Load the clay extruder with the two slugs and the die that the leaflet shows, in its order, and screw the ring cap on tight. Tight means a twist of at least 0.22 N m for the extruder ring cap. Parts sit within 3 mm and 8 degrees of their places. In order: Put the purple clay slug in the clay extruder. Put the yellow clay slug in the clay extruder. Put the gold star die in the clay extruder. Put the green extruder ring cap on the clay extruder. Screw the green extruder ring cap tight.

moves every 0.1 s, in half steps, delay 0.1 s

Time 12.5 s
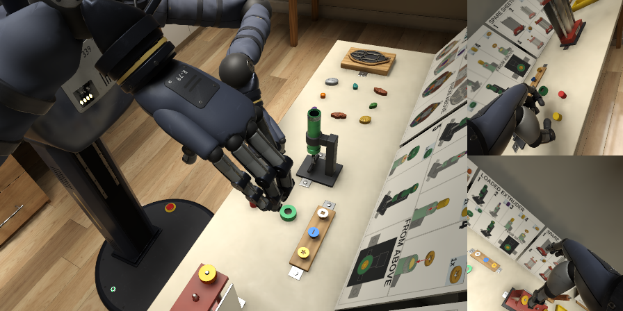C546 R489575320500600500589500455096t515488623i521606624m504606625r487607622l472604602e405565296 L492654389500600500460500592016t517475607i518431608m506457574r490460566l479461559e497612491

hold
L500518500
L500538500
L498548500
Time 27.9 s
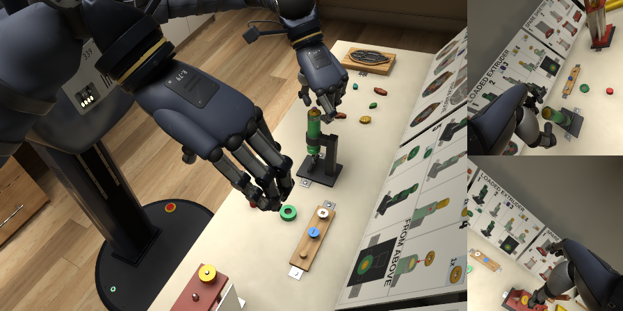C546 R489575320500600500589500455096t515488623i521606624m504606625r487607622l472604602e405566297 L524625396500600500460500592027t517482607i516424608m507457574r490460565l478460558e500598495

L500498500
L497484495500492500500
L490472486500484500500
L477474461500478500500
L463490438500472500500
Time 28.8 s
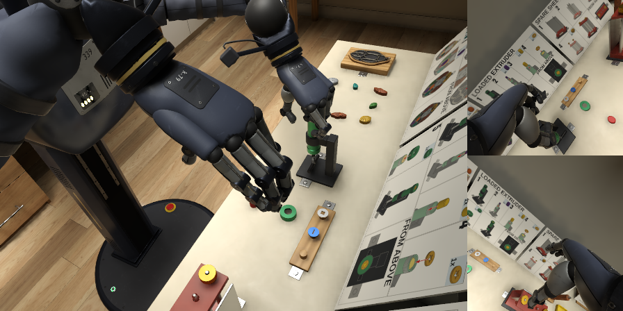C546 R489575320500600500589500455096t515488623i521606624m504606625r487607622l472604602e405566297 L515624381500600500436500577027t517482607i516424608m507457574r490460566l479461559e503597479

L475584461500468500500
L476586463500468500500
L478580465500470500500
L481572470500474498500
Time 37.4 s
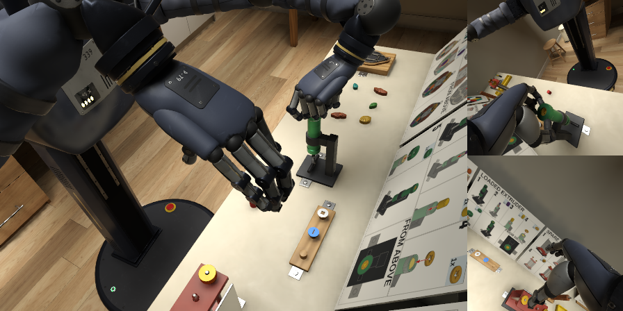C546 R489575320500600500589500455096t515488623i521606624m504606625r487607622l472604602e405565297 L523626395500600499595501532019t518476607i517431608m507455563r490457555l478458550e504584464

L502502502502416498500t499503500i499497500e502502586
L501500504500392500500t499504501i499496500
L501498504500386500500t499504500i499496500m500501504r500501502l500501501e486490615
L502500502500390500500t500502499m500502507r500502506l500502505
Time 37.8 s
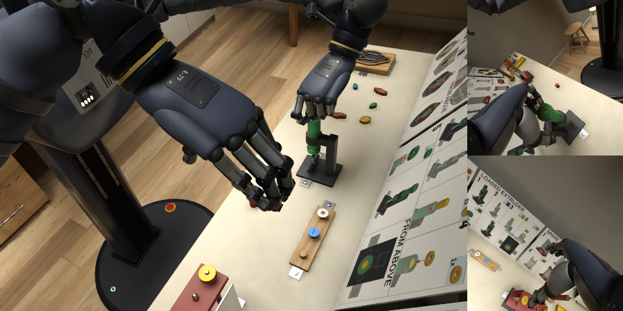C546 R489575320500600500589500455096t515488623i521606624m504606625r487607622l472604602e405565297 L523626396500600501570499571024t517480607i517428608m507455563r490457555l478458550e504585477

L502498500498396500500t500500499m500502508r500502504l500502504e478462583
L500498500498404498500m500500506r500503504l501501506
L500496502498412498500m500500504r500501505
L498498502498418500500l501500504
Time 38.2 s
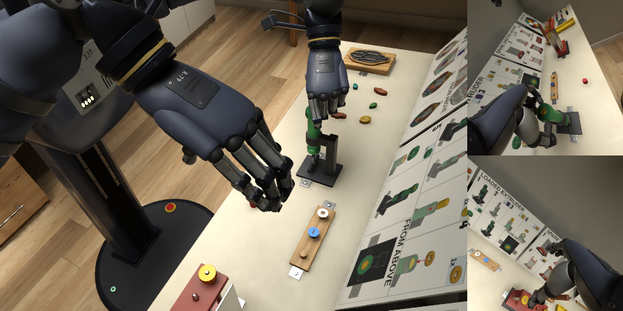C546 R489575320500600500589500455096t515488623i521606624m504606625r487607622l472604602e405566297 L524626396500600501501499600026t517482606i516425608m507457572r490460561l478461555e500578494

L500500502498420500500r500499503l500500502e492462509
L500500502500420500500r500500502e496456491
L498498500500418500500
L498500500500408500500
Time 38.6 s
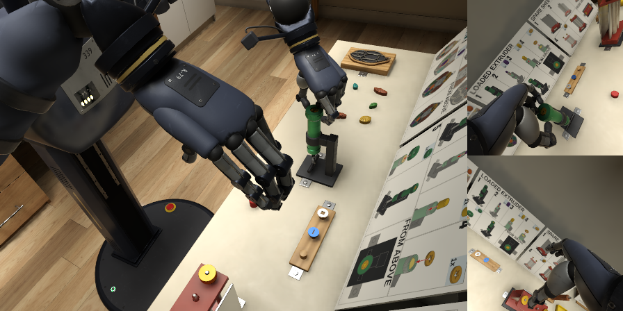C546 R489575320500600500589500455096t515488623i521606624m504606625r487607622l472604602e405565297 L523626397500600500445500584026t517482606i516425608m507457574r490460565l479461559e499570496

L500500500500400498500e510470435
L500500502500394498500
L498498500502390500500
L496500499502386500500e507484389
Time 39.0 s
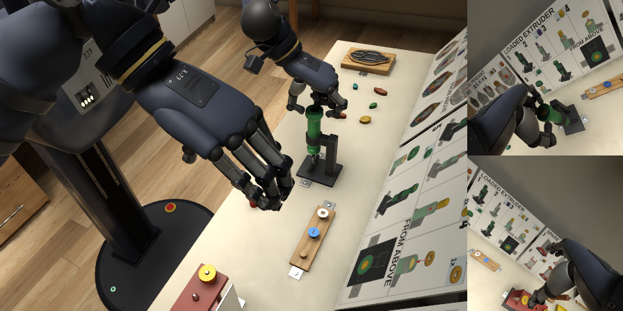C546 R489575320500600500589500455096t515488623i521606624m504606625r487607622l472604602e405565297 L523626397500600499404500527026t517482606i516425608m507457574r490460566l478461559e500564484

L496500499502386500500
L496500499502386500500e491486395
L496502499502386502500t500498500i500503500e479470394
L496500499502386502500t500495500i501505500e468458398
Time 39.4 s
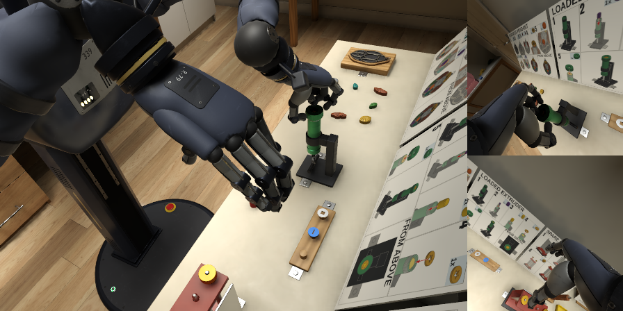C546 R489575320500600500589500455096t515488623i521606624m504606625r487607622l472604602e405565297 L523626397500600499415500447026t517482606i516425608m507457574r490460566l478461559e501562463

L496498499502388502500i501505500e470474411
L496496497502424500500i501505500
L500498500502470500500t500503500
L500500502t500500499i500505498r500500499
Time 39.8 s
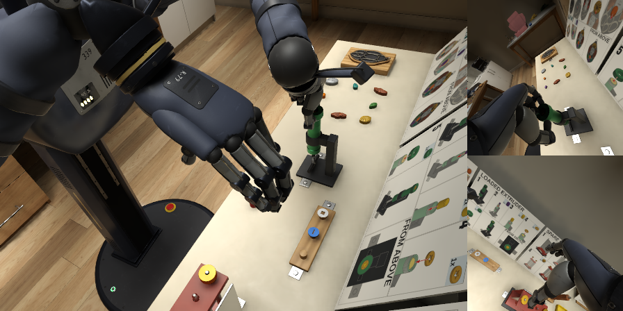C546 R489575320500600500589500455096t515488623i521606624m504606625r487607622l472604602e405565297 L522626396500600500472500404020t516478607i517429609m507457574r490460566l478461559e495557446

Lt500494498i501509496m500500497r500500497l500500498
L496500497500500500500t501488497i502512494l501500497
Li502510495m500500497r500500497
L500500500500518500500t501487497i502513495m500500497r500500497l501499498
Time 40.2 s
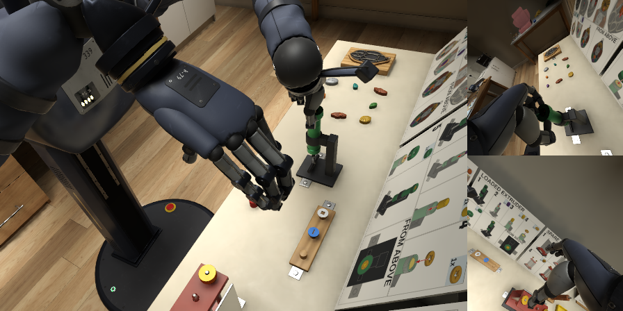C546 R489575320500600500589500455096t515488623i521606624m504606625r487607622l472604602e405565297 L522626397500600500475500403018t517478606i517432608m507457571r490460564l479461558e495557445

L500500500498560500500m500500497r500500497l501500498e500476531
L502500502500596500500t501488496m500500497r500500497l500500498
L502500502500610500500m500500497r500500497l500500498e503470572
L502502500500612500500
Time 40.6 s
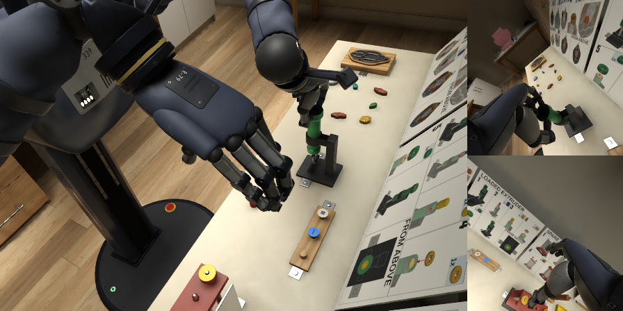C546 R489575320500600500589500455096t515488623i521606624m504606625r487607622l472604602e405565297 L523626397500600500440500420018t517477607i517431608m507457568r491460560l479460555e496553452

L502502500500614500500m500500497r500499498l500499498e505488594
L502502500500612500500
L502502500500612500500e503510604
L502502500500610500500m500499499r499499499l500499499
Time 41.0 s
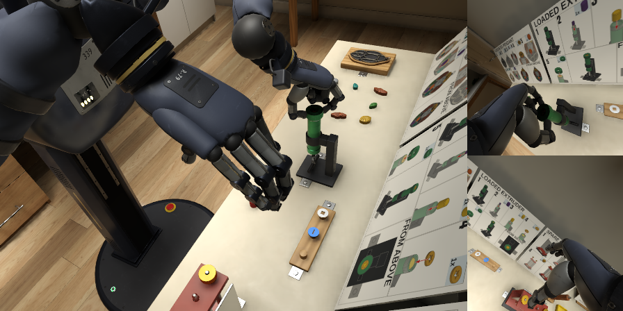C546 R489575320500600500589500455096t515488623i521606624m504606625r487607622l472604602e405565297 L523626397500600500400500490018t517477607i517431608m507457564r491460558l479459552e497551471

L502502500500604500500
L502502500500598500500e496530575
L502502500498588500500m500499499r500499499
L502500500498576502500
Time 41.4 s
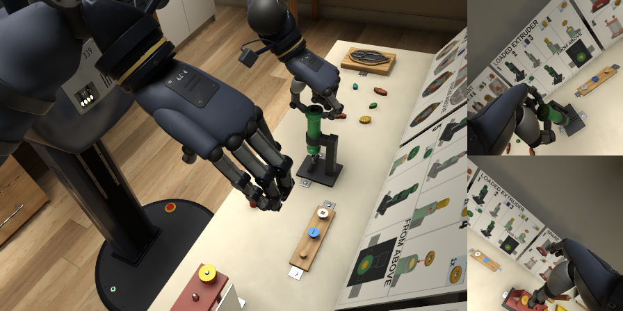C546 R489575320500600500589500455096t515488623i521606624m504606625r487607622l472604602e405565297 L523626396500600501422500563018t517477607i517431608m507456563r490459557l478458552e496556489

L502500498500572502500
L502500498500572500500e511556516
L500500498498574500500e516578511
L502500498500576502500e520580492
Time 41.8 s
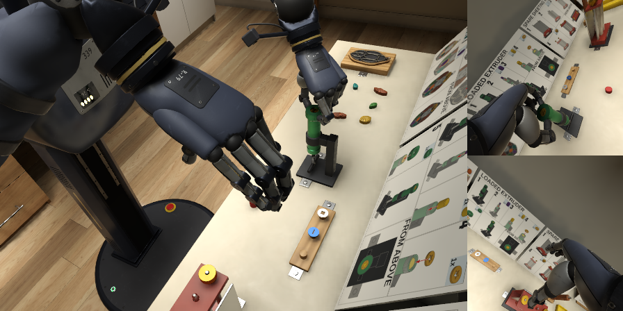C546 R489575320500600500589500455096t515488623i521606624m504606625r487607622l472604602e405565297 L523626396501600501468499595019t517477607i517431608m507455562r490458556l478458551e497564495

L502502498500582502500
L500502498500588502500
L500502498500596502500
L500502498500606502500e519520408
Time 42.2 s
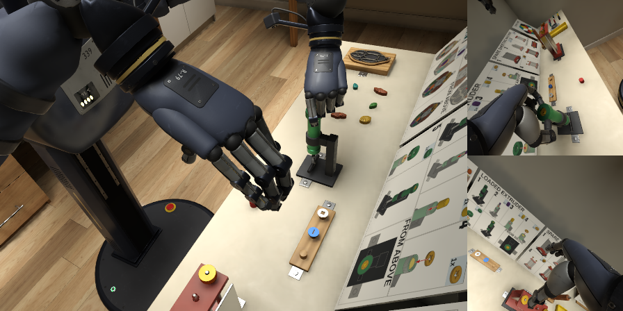C546 R489575320500600500589500455096t515488623i521606624m504606625r487607622l472604602e405565297 L523626396501600500526499596019t518477607i517431608m507455562r490458556l478458551e501578491

L500502498500612502500
L498500498502614500500
L498500500502590502500t499494498i501508497
L500500500502548502500t499500500i500501500
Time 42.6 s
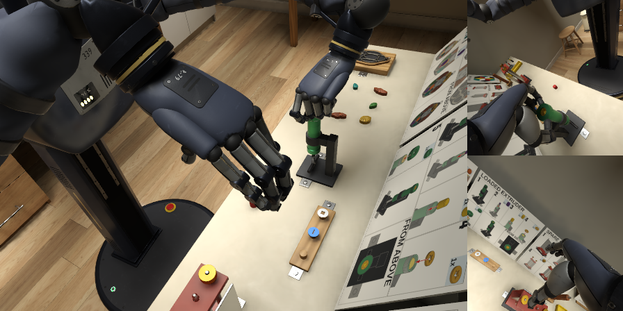C546 R489575320500600500589500455096t515488623i521606624m504606625r487607622l472604602e405565297 L523626396501600499588499548019t518477607i517431608m507455562r490458556l478458551e504581470

L500500500502508500500t500502500i500499500e498492487
L500500500502480500500t500503500i500498500
L500500500502466500500t499504500i499497500
L502500500502462502500t498505500i499494499m500501503r500501502l500501501
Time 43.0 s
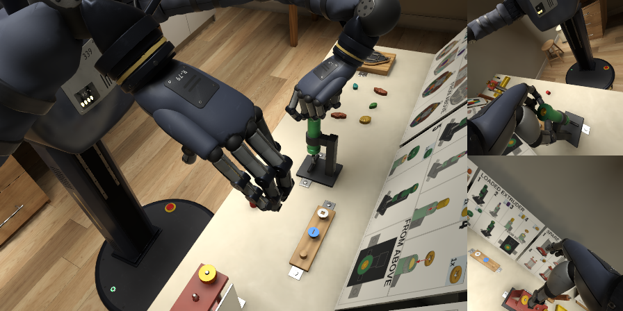C546 R489575320500600500589500455096t515488623i521606624m504606625r487607622l472604602e405565297 L523626396501600500594500535022t518479607i517429608m507455562r490458556l478458551e504581465

L502500502500462502500t499502500i500496499m500501506l500502504
L500500502500462500500r500501506l500501503
L500500502500462500500m500500506r500501504l501502503e499492538
L500498500500462500500t500499500m500500506l501501504
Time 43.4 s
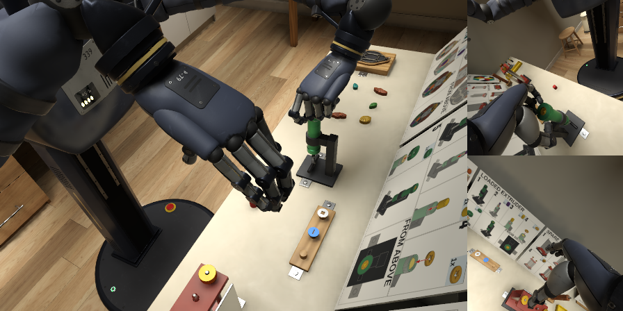C546 R489575320500600500589500455096t515488623i521606624m504606625r487607622l472604602e405565297 L523626396500600500580500560027t517482607i516425608m507456568r490459559l478460554e504582474

L500498500500464500500r500500502
L500500500500464500500r500500502l500499503
L500500500498462500500r500500502l500500502
L500500502498462500500r500500502
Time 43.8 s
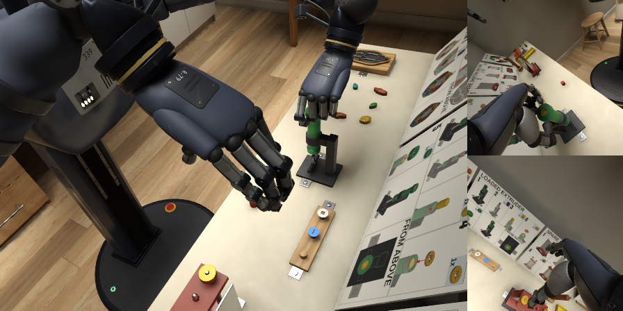C546 R489575320500600500589500455096t515488623i521606624m504606625r487607622l472604602e405565297 L523626396500600501561500580026t517481607i517425608m507456573r490460563l479461558e503580481

L500500502500450500500m500500501r500500502
L502500502500428500500e486472550
L500498502500414500500e479450555
L500498502500416500500
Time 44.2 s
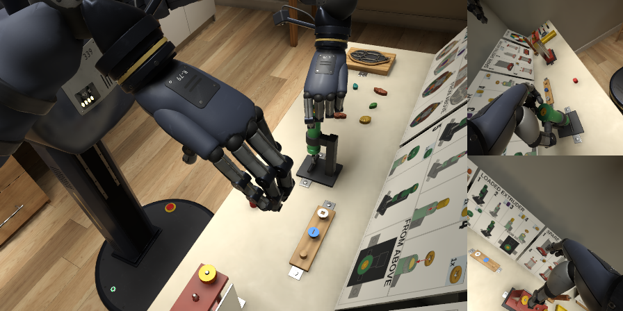C546 R489575320500600500589500455096t515488623i521606624m504606625r487607622l472604602e405565297 L524627396500600501525500597026t517481607i517425608m507456574r490460565l479461560e501578491

L498500502500422500500
L500500500500424500500
L500498500498424500500e489448496
L498500502500424500500
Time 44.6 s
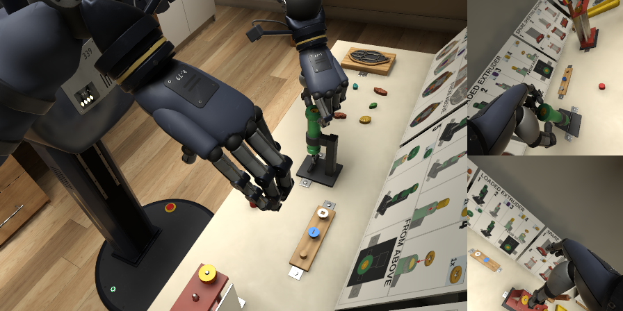C546 R489575320500600500589500455096t515488623i521606624m504606625r487607622l472604602e405565297 L523626396500600500467499594026t517481607i517425608m507456574r490460566l479461560e498568496

L498498502500422500500e496456469
L500500502500414500500
L500500500500406498500
L500500500502396500500e506470414
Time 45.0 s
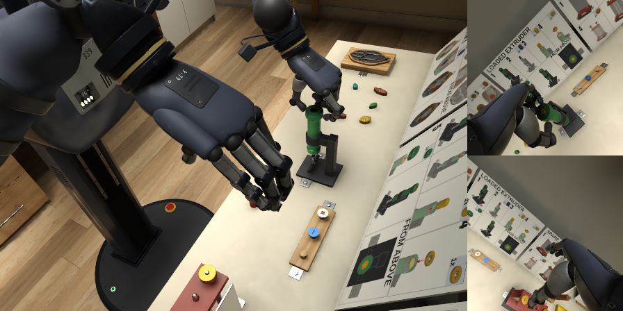C546 R489575320500600500589500455096t515488623i521606624m504606625r487607622l472604602e405565297 L523626397500600500420500560026t517481607i517425608m507456574r490460566l479461560e497559491

L498500500502390500500
L498500498502386500500e500480390
L496500497502386500500
L496500499502386500500
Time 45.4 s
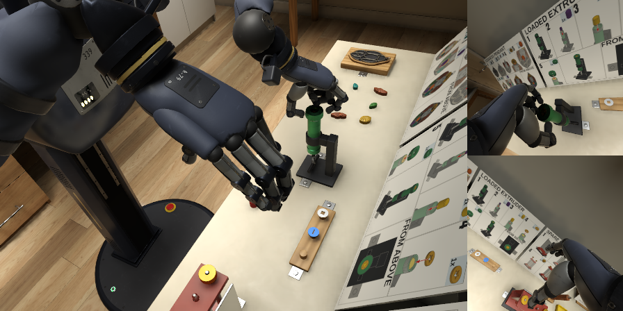C546 R489575320500600500589500455096t515488623i521606624m504606625r487607622l472604602e405565297 L523626397500600499401500486026t517481607i517425608m507456574r490460566l479461560e498554471

L496502499502386500500t500498499i500502500e495518406
L496502499502386502500t500495499i500505500e490516413
L496500499502390502500t500496500e484510422
L496500497502424502500t500499500i501505500
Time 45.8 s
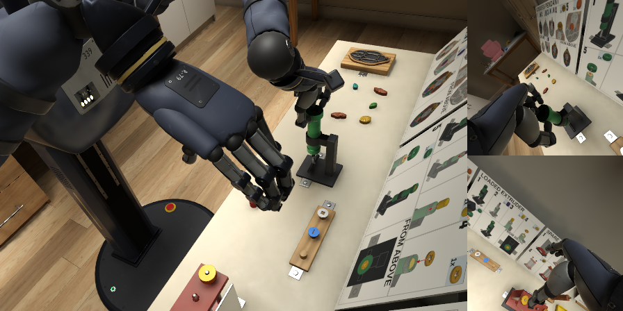C546 R489575320500600500589500455096t515488623i521606624m504606625r487607622l472604602e405565297 L523626397501600499444500417023t517479606i517427608m507456574r490460566l479461560e497556452

L498500500500468500500t500503500i501505500
Lt500502500i500501500
Lt500496499i500505498m500500498r500500498l500499498
L496500497500504502500t500490498i501509496m500500497r500500497l501500497
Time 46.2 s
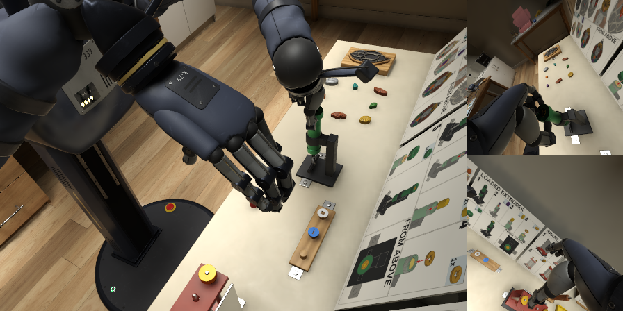C546 R489575320500600500589500455096t515488623i521606624m504606625r487607622l472604602e405565297 L523626397501600500475500403022t516480606i517431608m507456574r490460566l479461560e496557446

L498500498500538502500t501489497i502510496m500500497r500500497l501500497
L500500500500582500500t500493498i501507497m500500497r500500497l501499497e500470543
L502500502500606500500t500493498i501509496m500500497r500500497l501500498
L502500502500612500500t501491498i502510496m500500497r500500497l500500498
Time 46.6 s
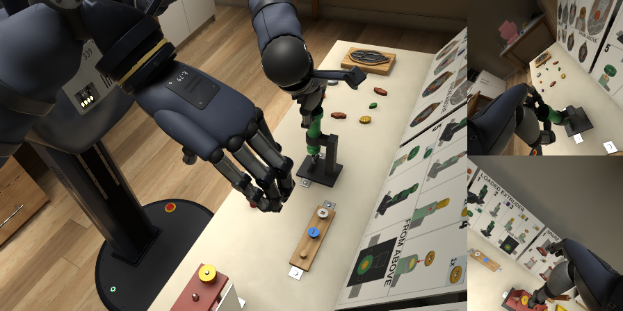C546 R489575320500600500589500455096t515488623i521606624m504606625r487607622l472604602e405565297 L523626397500600500449500414019t517477606i517431607m507456571r490460562l479461556e496554450

L502500500500612500500t500491497i502511495m500500497r500500497l500500498e505482591
L502500500500614500500t500490497i502513495m500500497l500500498
L502500500500614500500t500488496i502514495m500500497r500499498l500499498e503504604
R500500500 L502500500500612500500
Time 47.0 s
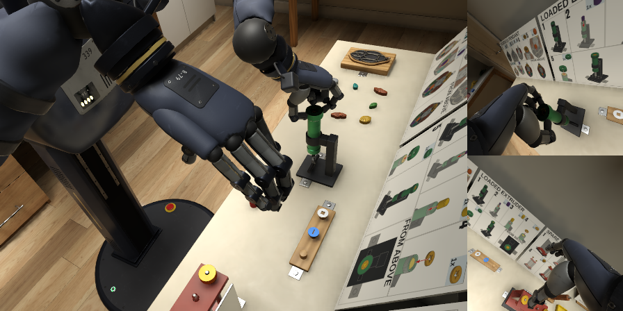C546 R489575320500600500589500455096t515488623i521606624m504606625r487607622l472604602e405565297 L523626397500600500402500480019t517477606i517431607m507456567r491460559l479460553e497551468

L502500500498606500500m500500497r499499499l500499499e498524597
L502500500498600502500
L502500500498592500500m500499498r500499499l500499499
L502502500498580500500
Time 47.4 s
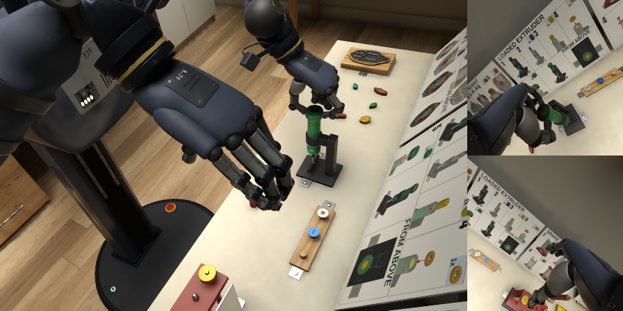C546 R489575320500600500589500455096t515488623i521606624m504606625r487607622l472604602e405565297 L523626396500600501417500556018t517477607i517431608m507456563r490459557l478459552e497555488

L502500498500572502500e501526529
L502500498500570502500r499499499
L500500498500572502500e513566515
L500500498500574502500e520586504
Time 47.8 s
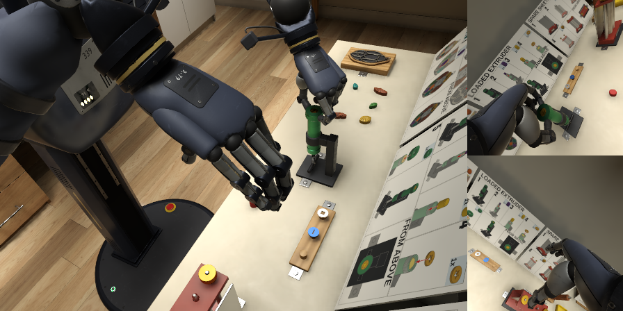C546 R489575320500600500589500455096t515488623i521606624m504606625r487607622l472604602e405565297 L523626396500600501460500592019t518477607i517431608m507455563r490458556l478458551e497562495

L502502498500578502500t499489496r500499500
L500502498500586500500
L500500500500592500500t499488495
L500502500500600502500
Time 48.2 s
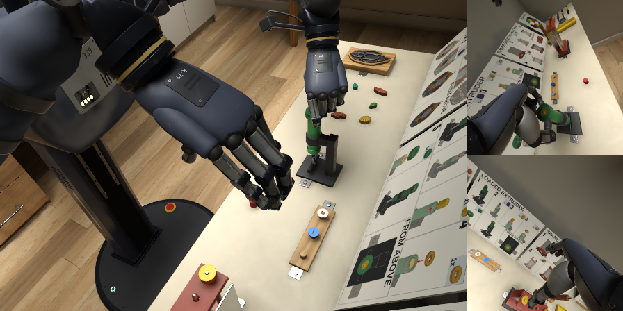C546 R489575320500600500589500455096t515488623i521606624m504606625r487607622l472604602e405565297 L523626396501600500517499599019t518477607i517431608m507455563r490457556l478458551e501576492

L500502498502608502500e517518401
L498502498502612502500
L498500500502608502500t499491497i502511496
L500500500502574502500t500496499i501504499
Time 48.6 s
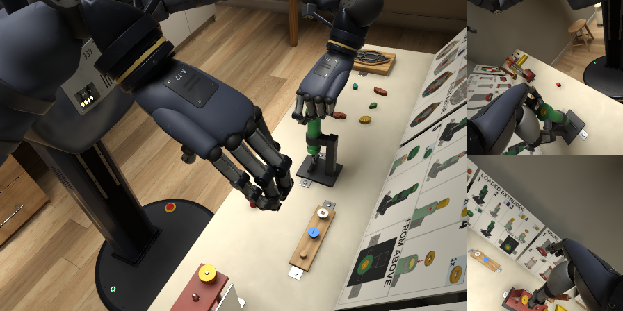C546 R488575320500600500589500455096t515488623i521606624m504606625r487607622l472604602e405565297 L523626396501600499581500559019t518477607i517431608m507455563r490457556l478458551e504581474

L500500500502528500500t500501500i500499500
L502500502502468498500t500502500i500498500e500492533
L502500502502416500500t499504500i499497500
L501500504502392500500t498505501i499496500e493492613
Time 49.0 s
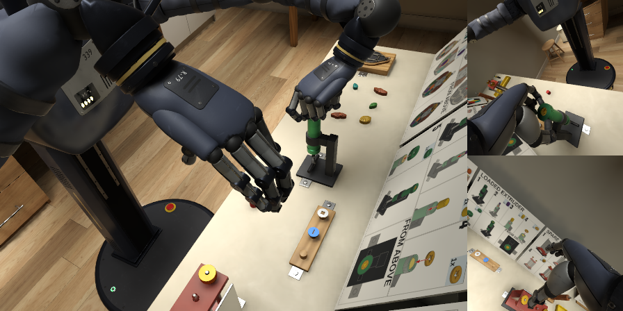C546 R489575320500600500589500455096t515488623i521606624m504606625r487607622l472604602e405565297 L523626395501600500592500540021t518478607i517430608m507455563r490457556l478458551e504581467

L501500504500386502500t499503500i499495499m500501505r500502504l500501503
L500498502498392502500i500497499m500501506r500501504e482478596
L498498500498400500500m500500506r500503504l501502506e480462572
L498498500500408500500m500500506r500501505
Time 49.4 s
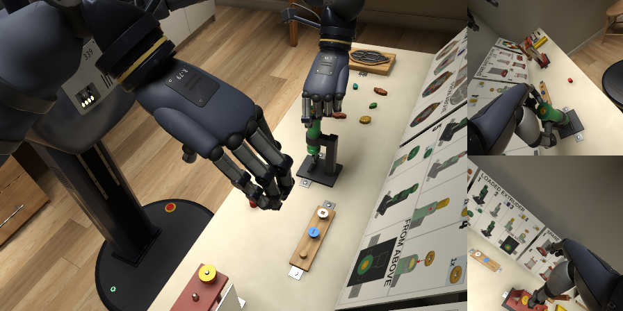C546 R489575321500600500589500455096t515488623i521606624m504606625r487607622l472604602e405565297 L524627396500600501536499593027t517482607i516424608m507456567r490459559l478459554e502579488

L498500502498416500500m500501505r500501505l500500503e481452535
L500500502498422500500t499500500m500501504r500499503l500500502
L500500502498426500500r500500502
L500500500500424500500e492452488
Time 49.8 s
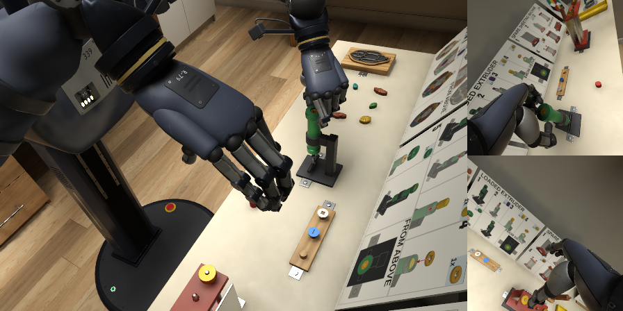C546 R489575320500600500589500455096t515488623i521606624m504606625r487607622l472604602e405565297 L523627396500600500475500597026t517482607i516424607m507457573r490460565l478460558e498569496

L498500500500424500500r500500501l501500501e495450475
L498498500500420500500
L500498500500410500500
L500500500500400500500e506470426
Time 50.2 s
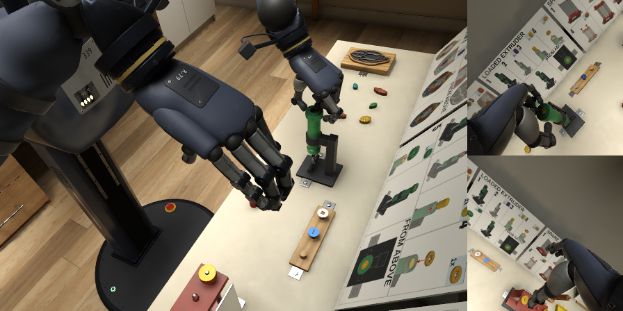C546 R489575320500600500589500455096t515488623i521606624m504606625r487607622l472604602e405565297 L523627397500600500427500568026t516482607i516424607m507457574r490460566l479461559e497560492

L500500500500394500500
L498498500502388500500e502476394
L496500499502386500500
L496500499502386500500e496496391
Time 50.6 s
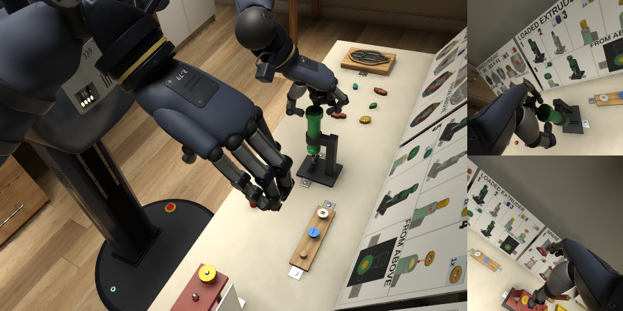C546 R489575320500600500589500455096t515488623i521606624m504606625r487607622l472604602e405565297 L523627397500600499400500499026t516482607i516424607m507457574r490460566l479461560e498554475

L496502499502386502500
L496500499502386502500t501495499i501505500
L496502499502386502500i500505500e488514414
L496502497502400502500i500505500e483506428
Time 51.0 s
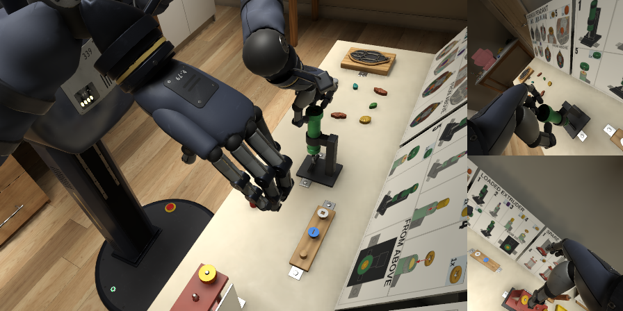C546 R489575320500600500589500455096t515488623i521606624m504606625r487607622l472604602e405565297 L523626397501600499434500425025t516481607i517426607m507457574r490460566l479461560e498556455

L496498497502442500500t500502500i500505500
Li501505500
Lt499500500i501503499
Lt500493499i501507497m500500497r500500497l500500498
